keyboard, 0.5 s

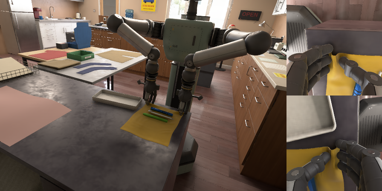R 77 508 948, 0 100 1, 44 -1 90, 11, tips 0 -16 145, 23 12 147, 0 12 147, -23 12 147. L 274 508 853, 1 100 0, -46 1 -89, 12, tips 0 17 145, 23 -12 147, 0 -12 147, -23 -14 146. Base. Camera 527, 3 44 90, 100 -8 0

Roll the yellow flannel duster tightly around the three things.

R> x11 thumb 0 -1 0 index 0 -8 0 middle 0 -8 0 ring 0 -8 0 L> x12 thumb 0 -4 0 index 0 8 0 middle 0 7 0 ring 0 7 0
